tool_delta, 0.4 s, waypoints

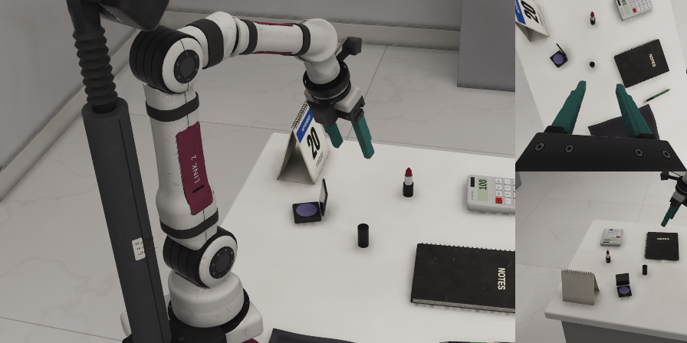R 94 776 1173, 24 93 27, 77 -2 -64, 50. Camera 1053, -4 57 82, 100 8 0

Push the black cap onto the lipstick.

R491499599521506455494
